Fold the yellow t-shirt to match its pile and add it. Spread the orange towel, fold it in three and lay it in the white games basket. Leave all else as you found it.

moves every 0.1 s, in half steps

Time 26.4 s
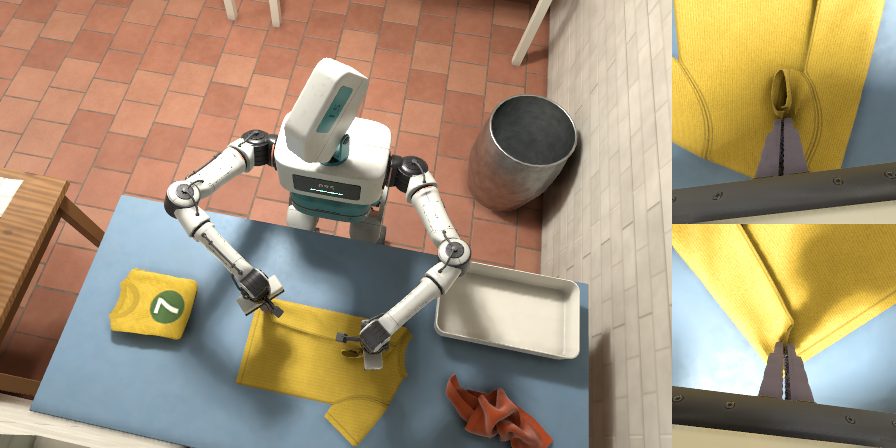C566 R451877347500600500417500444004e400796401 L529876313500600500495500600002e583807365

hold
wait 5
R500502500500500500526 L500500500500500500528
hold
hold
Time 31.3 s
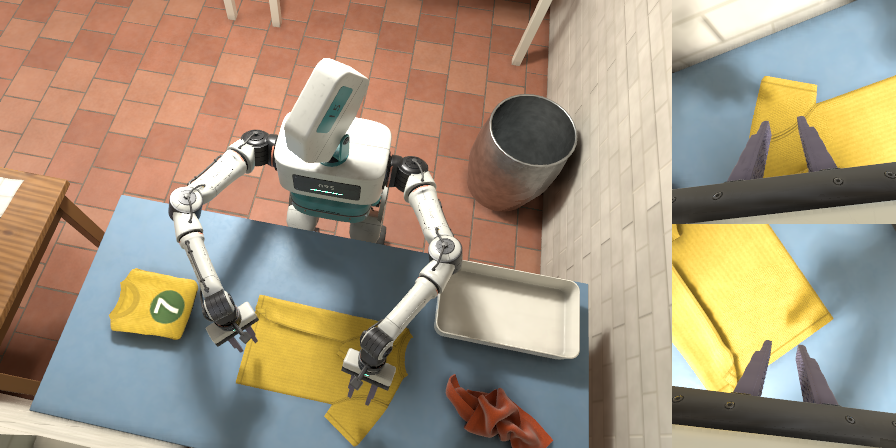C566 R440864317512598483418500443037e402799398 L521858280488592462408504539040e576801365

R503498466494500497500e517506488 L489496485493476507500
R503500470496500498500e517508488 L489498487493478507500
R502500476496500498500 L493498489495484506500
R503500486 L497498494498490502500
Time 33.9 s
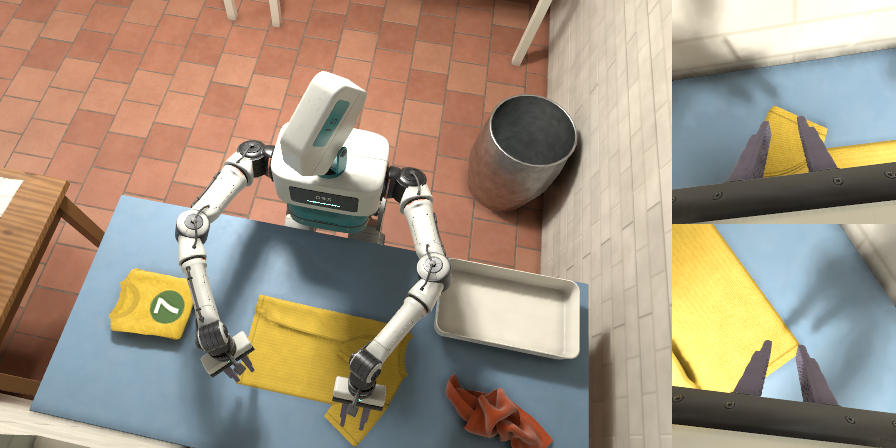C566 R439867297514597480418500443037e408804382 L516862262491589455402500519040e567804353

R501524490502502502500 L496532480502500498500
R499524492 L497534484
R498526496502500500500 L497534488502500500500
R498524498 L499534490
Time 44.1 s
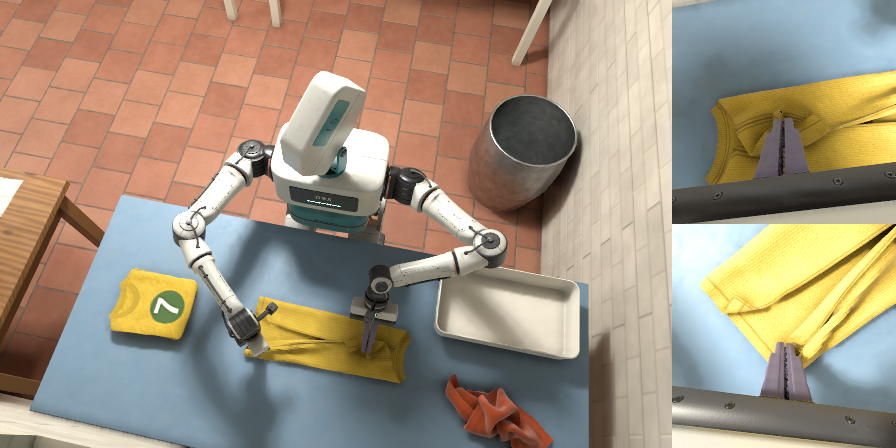C566 R446878321501600501555500417002e404807383 L527872315489582444402500519003e606801370

R499482490500518500500 L494460475504500498500
R497478486498524500500 L491452467504500498500
R497480486498526502500 L490448461506500499500
R497482486500528502500 L490452457506500499500
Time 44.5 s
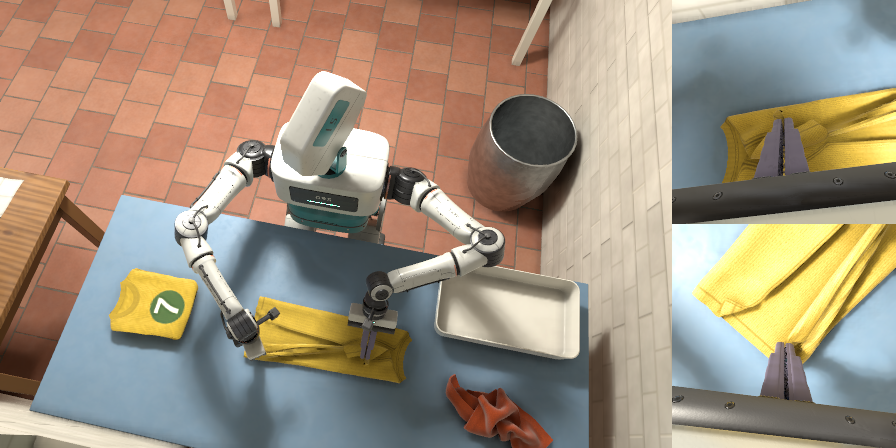C566 R446873318500600500539500408002e407804383 L526862308491585448402500519003e602796369

R497484486500528500500 L490458453504500498500
R497486484500528500500 L490462451506500499500
R495486484500528500500 L489466449506500501500
R495490486500528500500 L487470445506500501500
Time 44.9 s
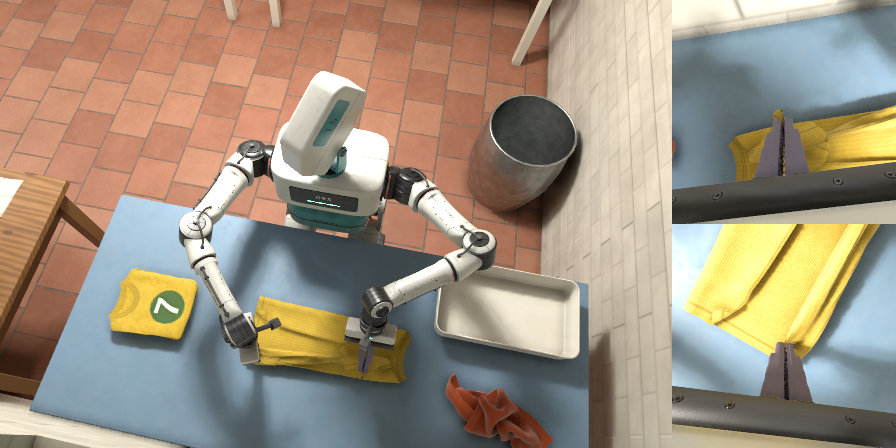C566 R445870315500600500519500402002e410804381 L523853297491588453402500519003e595794365

R497492486500528500500 L485474440506500499500e450488479
R497496484500528500500 L486482438504500498500
R498498482498528500500 L488488437502500498500
R498500480496528498500e510496497 L488502435
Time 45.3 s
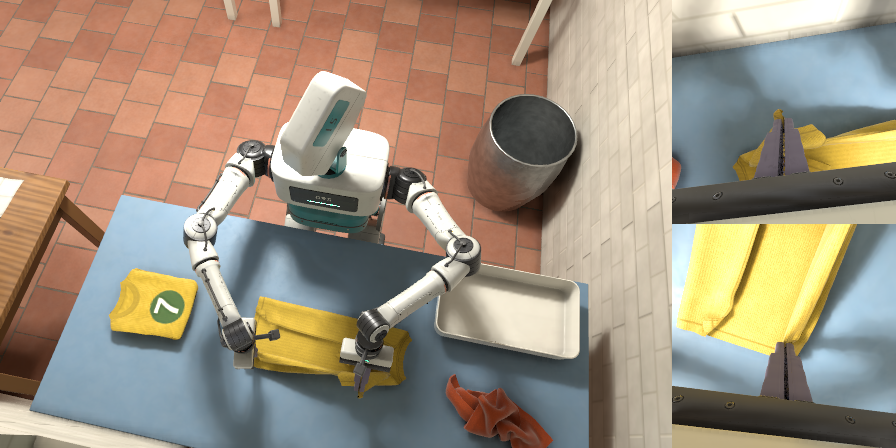C566 R444869311500600500497500400002e413804380 L520849284492590457402500519003e584793360

R496502480496526498500 L486516432500500500500
R496506480496526498500 L488526439
R498510480496526496500 L491532449
R498510480494526495500 L493540465
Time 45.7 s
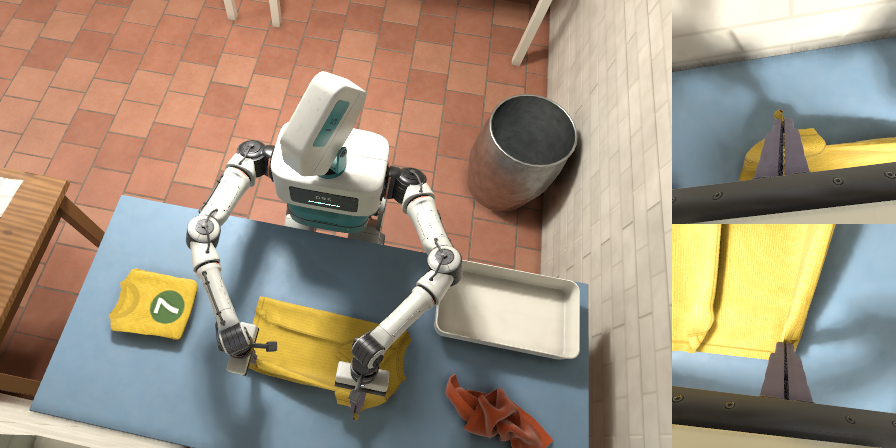C566 R444870307502600497479498402002e415804379 L518853272492590458402500519003e573798355

R497510484496522498500 L496544480
R499510490498514498500 L499534488
R501508494498508498500 L500522496
R498502498500502500500 L500508504
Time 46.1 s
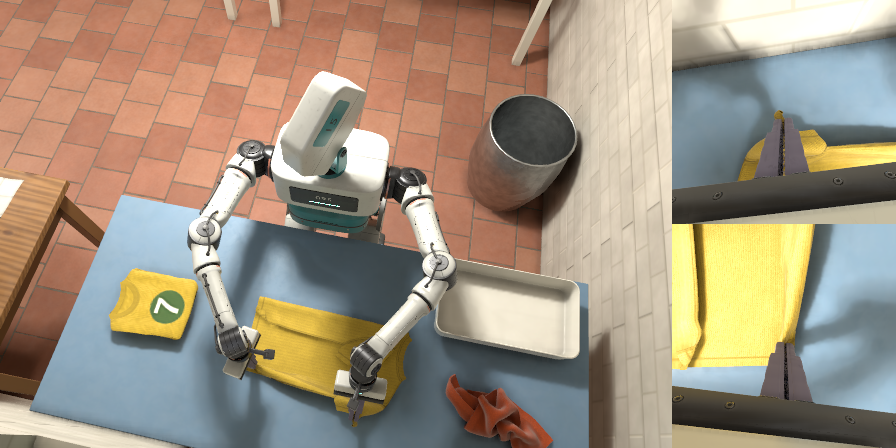C566 R444872304504600494465496406002e415806379 L517862268492590457402500519003e572802354

R500498504502494502500 L503496510
R503494510502488502500 L506486519
R503490514502482502500 L507482529498500500500
R500490518504476504500 L507480537
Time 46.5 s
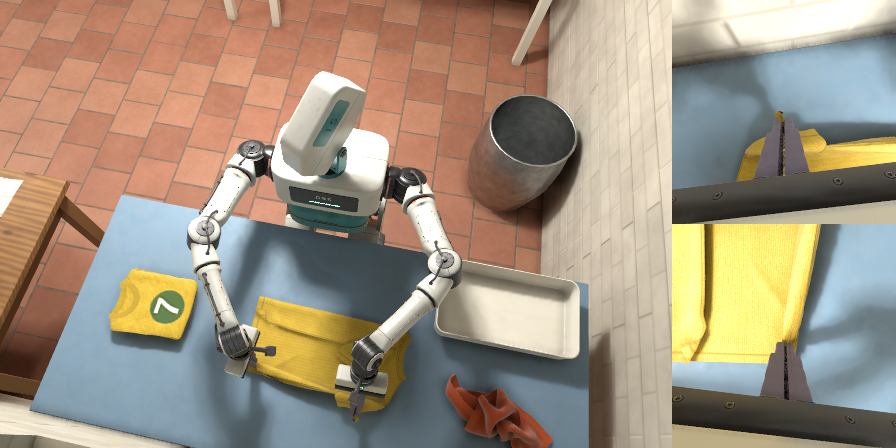C566 R444871306503600496473497404002e415805379 L518860272492589456402500519003e576800355

R502492520506474505500 L508482541498500500500
R502496520506474505500 L510488541498500502500
R502498520504472502500e496490502 L510494541
R504500518502472502500 L508500541498500502500
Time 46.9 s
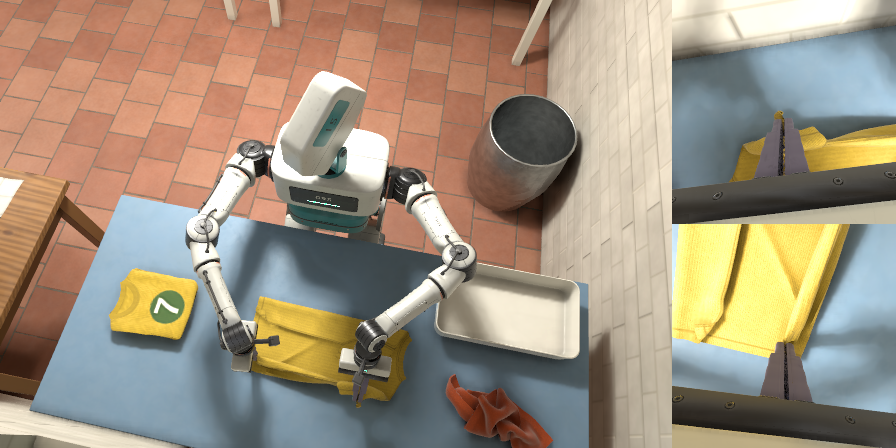C566 R444870310500600499491499400002e414804380 L520857280491588454402500519003e585797359

R502502518502472500500 L506506541496500500500
R503506516502472500500 L508512541496500500500e531492517
R503508516500472500500 L508518541496500502500e531494517
R505508516500472500500 L508524539496500502500
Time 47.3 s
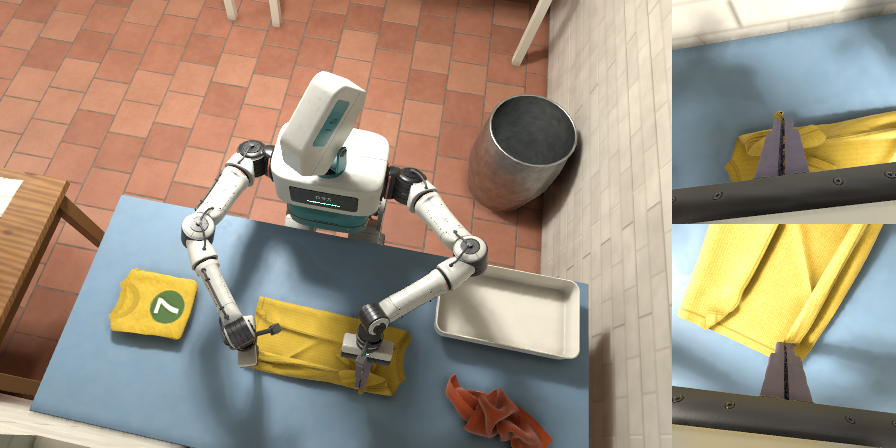C566 R445871314500600500513500401002e411804381 L521858289491587451402500519003e592796363

R505508516500472500500 L509526537494500501500
R505512516500472500500 L509528535
R505512516500472500500 L507528533496500502500
R505512516500472500500 L505530531496500502500
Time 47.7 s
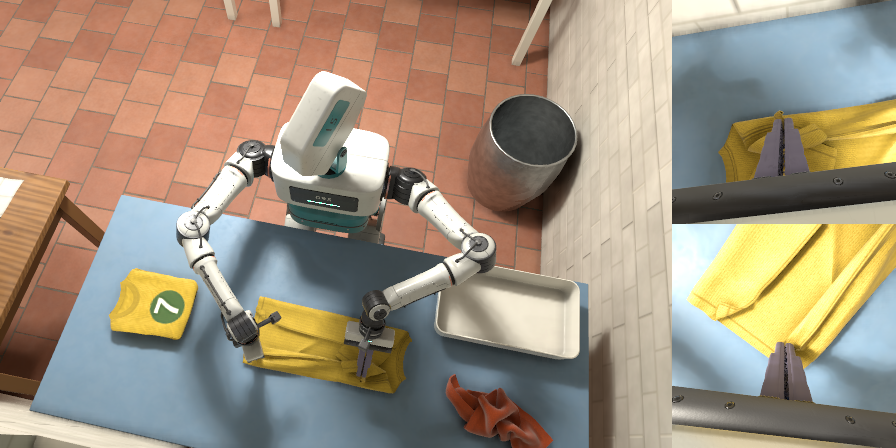C566 R446873318500600500536500407002e407804382 L523865298490584447402500519003e598798365

R505514516502472500500 L507532531496500500500
R503516514502476500500e489502507 L508532527496500500500
R503516512500480500500e489500507 L504528520
R503510508500484500500e494502503 L503520512498500500500
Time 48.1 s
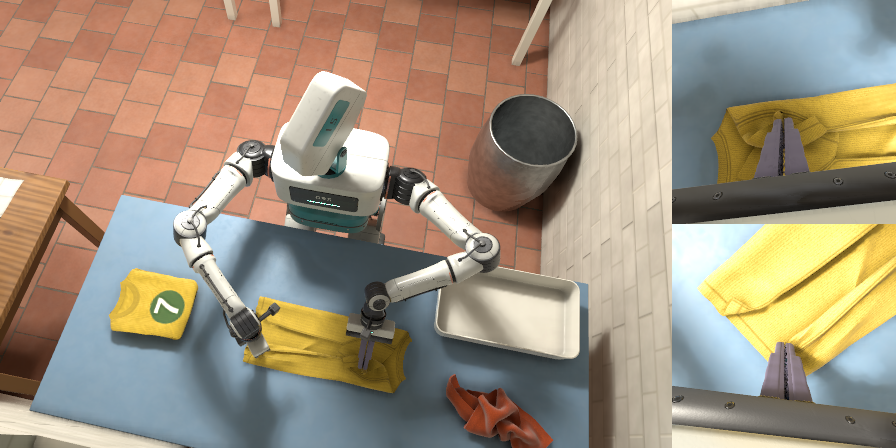C566 R447876321499600500553500415002e405805383 L525872304489583445402500519003e601800366

R501506506500490500500e496502502 L503512508
L502506504
hold
hold
hold
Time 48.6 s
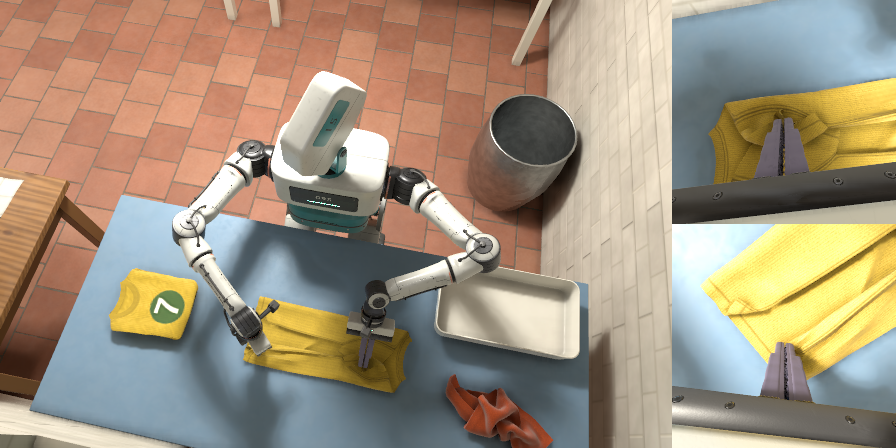C566 R447877322500600500556500417002e404805384 L525873305490582444402500519003e601801366

L500500500
R500502502
R500502504 L500500502
R501502510 L500502504
R503500514 L502502504
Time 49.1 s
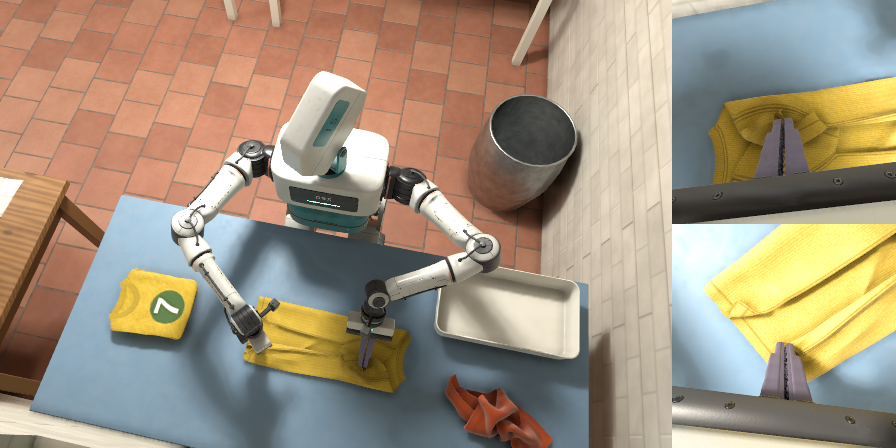C566 R447877323499600500556500417002e403805384 L525873305490582444402500519003e601801366

R502500518502500498500 L501502506498498502500
R502500520 L501502508
R502502520 L501502508500500500500
R503500516 L501502506
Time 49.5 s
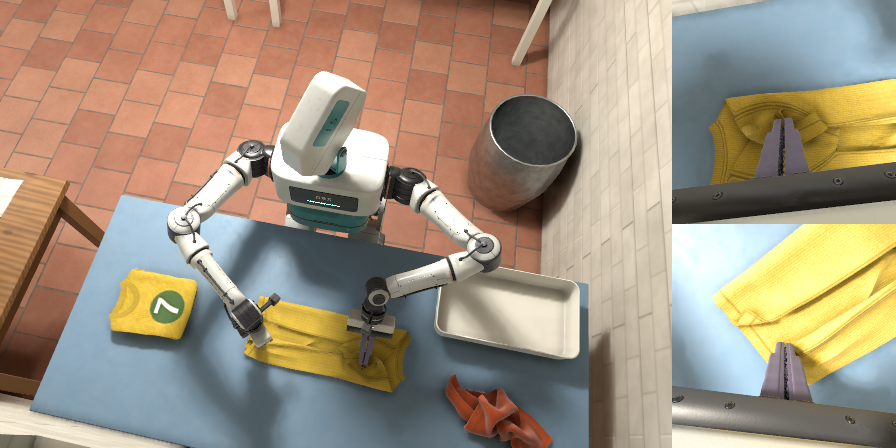C566 R447877327500600500556500417002e401805386 L525874307489582443402500519003e602801367

R501500510
R499500506
L500500502
hold
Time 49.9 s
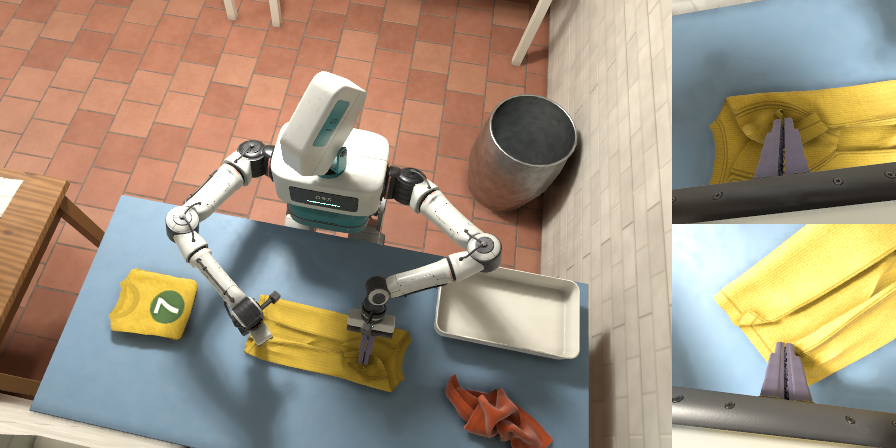C566 R447877328500600501556500417002e400805386 L525874307489582444402500518003e602802367

L500500500
hold
R500500500500500500528 L500500500500500500531
hold
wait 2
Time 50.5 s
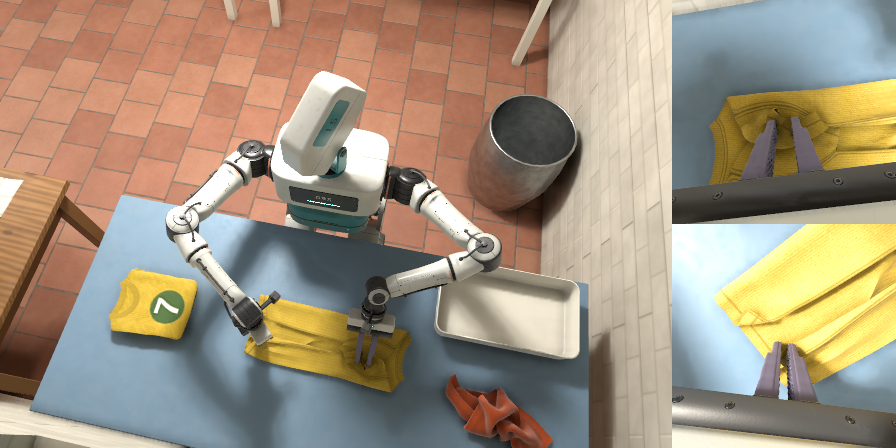C566 R447877328500600501556500417020e400805386 L525874307489582443402500518033e602802367

hold
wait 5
R500500502
R495500510
R491500515
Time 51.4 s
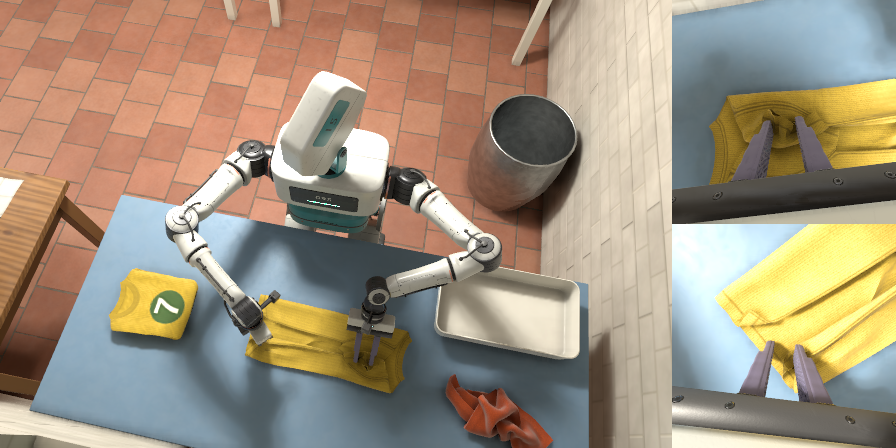C566 R447877329500600501556500417030e399805387 L525874307489582443402500518034e602802367

R488500519 L502498504
R488500519 L501494506
R488500519 L502492504
R486500519 L500494502
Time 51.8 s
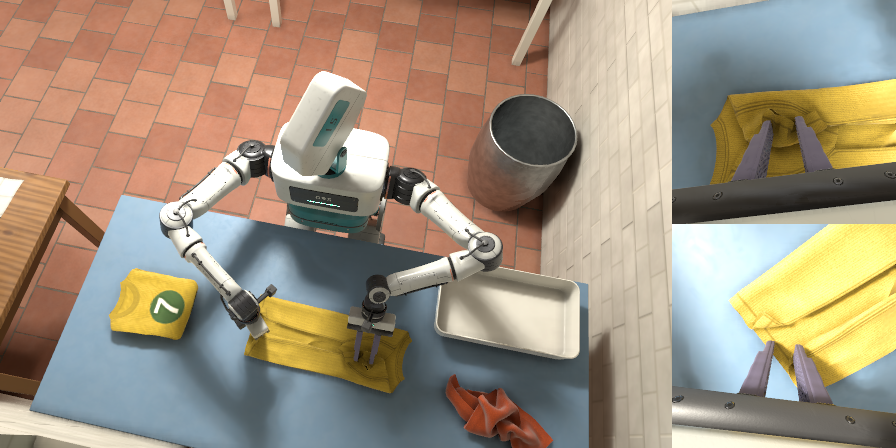C566 R444877333500600500556500417030e395805390 L525873308489582443402500518034e603801367

R486496519e485490515 L500494500
R488492517 L500494500
R493488513500502500500 L500492502
R493484507498508500506 L500488504502500500503
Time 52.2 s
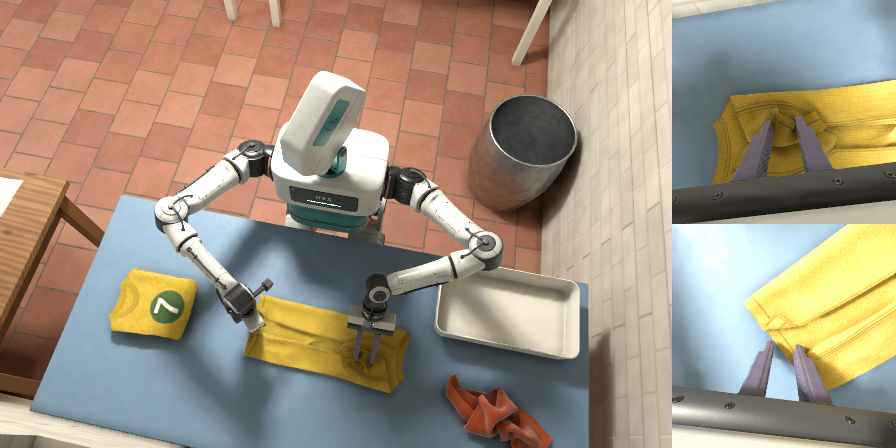C566 R442876337500600500556500417030e392803393 L525871308489582443402500518034e603801368

R493470509496514502500 L499476506502500500503
R495460514496520502508 L499466508502500500500e501480510
R497464514496526500500 L497462510504500500500
R499476514494530499500 L495464508504500498500
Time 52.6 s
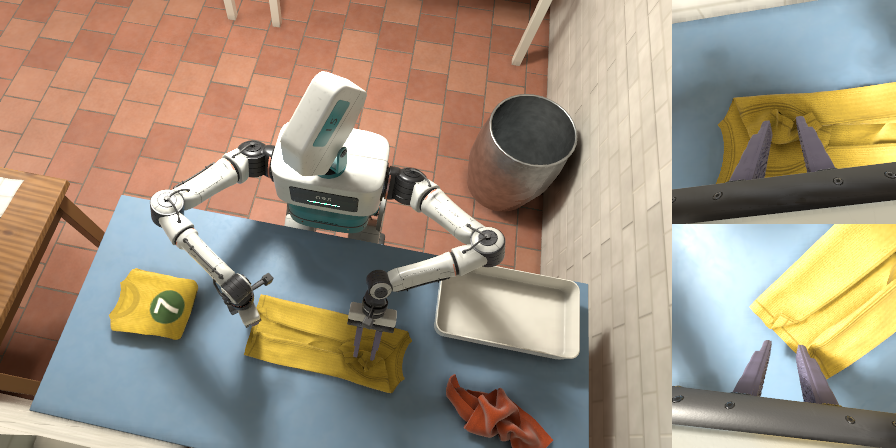C566 R441869340500600497543497410038e389800396 L525865310489583445402499519037e603797369

R501486512494530497500 L491476505504500498500
R503492512494530497500e491486515 L490488503
R503494510494530497500 L484494501502500500500
R503494510494530497500 L478494502502500500500
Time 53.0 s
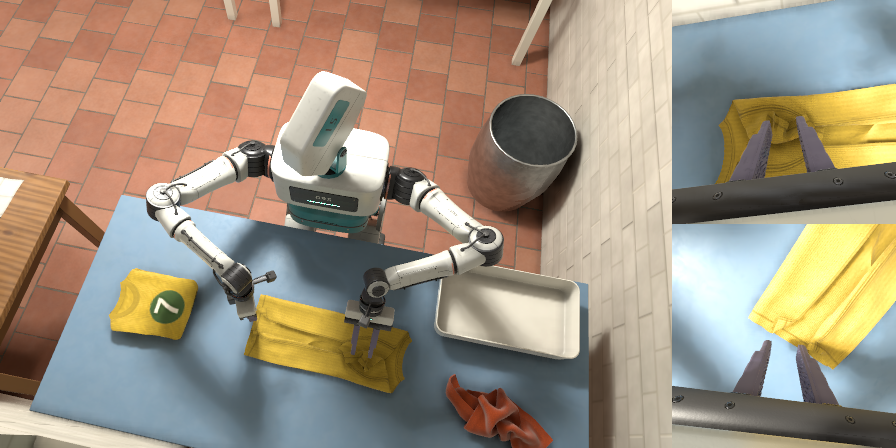C566 R441866342500600491521492403038e387797400 L523861311490584447402500519037e601795369

R503494510494530495500 L470496501502500498500
R503494510494530495500 L466496499502500498500
R503496510494530497500 L462498498504500500500
R503498510494530497500 L456498500
